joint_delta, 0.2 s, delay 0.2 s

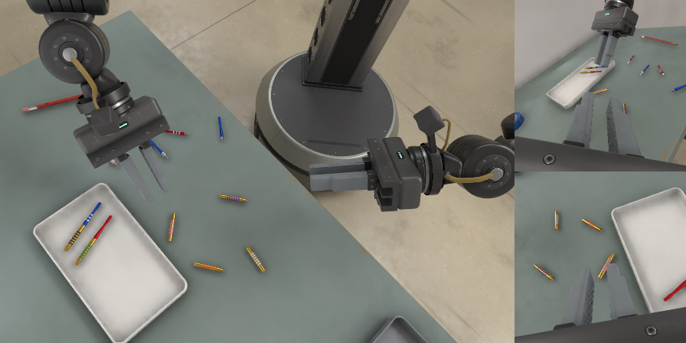R joints 100 65 -97 77 -51 22 -107, 655 -475 78, 55 45 -70, 62 -78 -2, 16. L joints 79 -10 -59 45 -46 17 18, 644 -249 142, 6 -97 -25, -85 8 -53, 16. Torso joints 569. Camera 875 -381 636, -42 9 -90, -4 99 11

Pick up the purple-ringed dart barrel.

R553369324328437805169500 L481460652426392423855500
